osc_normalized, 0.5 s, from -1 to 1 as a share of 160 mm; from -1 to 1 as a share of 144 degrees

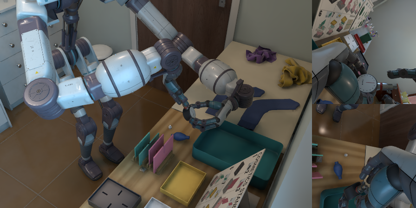R 691 30 970, 57 15 -81, -76 47 -45, 41, tips 21 28 154, 34 89 154, 9 89 154. L 735 55 911, -76 -65 -1, -62 74 26, 47, tips 21 -24 153, 29 -93 155, 5 -89 154. Camera 1277 -725 1769, -53 54 -65, 72 70 0

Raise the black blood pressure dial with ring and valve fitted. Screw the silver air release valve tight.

[-0.005, -0.008, 0.003, 0.168, 0.091, -0.353, 0.47, 0.001, 0.023, -0.005, 0.000, -0.019, -0.003, -0.003, -0.014, -0.003, 0.000, 0.000, 0.000, 0.000, 0.000, 0.000, 0.46, 0.000, 0.000, 0.000, 0.000, 0.000, 0.000, 0.000, 0.000, 0.000]
